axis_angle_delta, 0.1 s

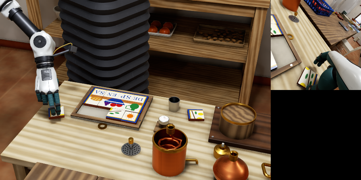R 220 -461 805, 1 1 -100, 84 -54 0, 62, tips 15 8 125, 24 85 125, 7 86 125, -10 40 66, -21 39 60. Base. Camera 1172 -1010 1579, -59 59 -56, 71 71 0

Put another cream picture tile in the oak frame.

position: 0.0 0.0 -0.3; rotation: -0.29 0.11 -0.95 0.2; gripper: 6.2; thumb: 0.0 0.0 0.0; index: 0.0 0.0 0.0; middle: 0.0 -0.1 0.0; ring: 0.0 0.0 0.0; little: 0.0 0.0 0.0
base: 0.0 0.0 0.0
